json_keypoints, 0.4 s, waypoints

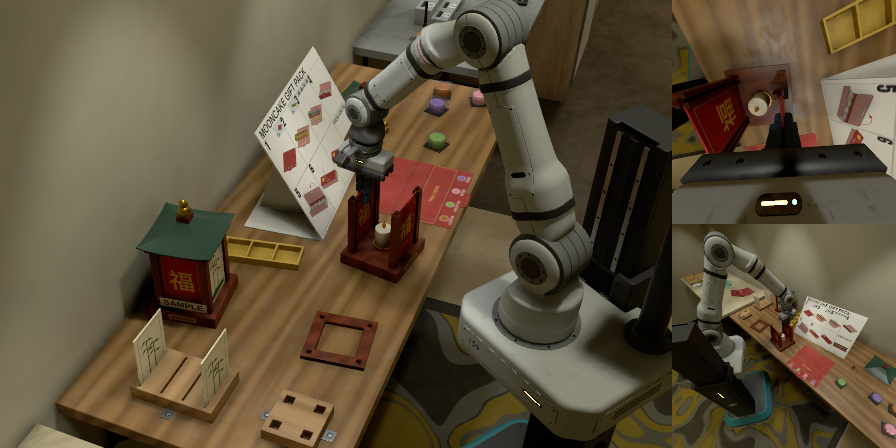R 142 -447 146, 0 0 -100, 43 -90 0, 2. Base. Camera 1015 732 1242, -44 -65 -62, -83 56 1
{"arm": {"points": [142.0, -447.8, 266.0, 136.7, -437.5, 146.0, 146.3, -457.4, 145.9]}, "base": [0.0, 0.0, 0.000]}

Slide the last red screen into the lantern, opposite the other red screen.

{"arm": {"points": [142.1, -447.9, 265.0, 133.8, -431.4, 145.1, 149.5, -463.9, 145.0]}, "base": [-0.1, 0.0, 0.000]}
